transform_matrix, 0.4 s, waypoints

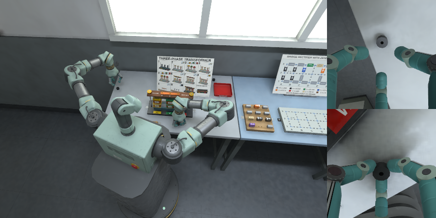R 387 -111 16, 0 0 -100, -78 -62 0, 19, tips 0 -17 146, 15 9 146, -15 9 146. L 499 487 90, 0 0 -100, 57 -83 0, 43, tips 0 29 147, 25 -15 147, -26 -15 146. Base. Camera -287 -358 1175, 52 28 -81, 43 -90 -3
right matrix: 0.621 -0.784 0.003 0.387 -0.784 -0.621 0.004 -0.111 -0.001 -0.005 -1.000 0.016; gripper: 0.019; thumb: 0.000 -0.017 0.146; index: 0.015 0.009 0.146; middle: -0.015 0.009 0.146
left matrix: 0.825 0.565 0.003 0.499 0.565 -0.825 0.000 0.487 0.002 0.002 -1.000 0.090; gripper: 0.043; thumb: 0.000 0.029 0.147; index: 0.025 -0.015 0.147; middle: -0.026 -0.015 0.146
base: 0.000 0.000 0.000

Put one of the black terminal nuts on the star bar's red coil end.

right matrix: 0.621 -0.784 0.003 0.386 -0.784 -0.621 0.004 -0.111 -0.001 -0.005 -1.000 0.033; gripper: 0.004; thumb: 0.000 -0.008 0.141; index: 0.002 0.001 0.139; middle: -0.002 0.001 0.138
left matrix: 0.825 0.565 0.003 0.498 0.565 -0.825 -0.001 0.487 0.002 0.002 -1.000 0.090; gripper: 0.042; thumb: 0.000 0.029 0.146; index: 0.025 -0.014 0.146; middle: -0.025 -0.015 0.147
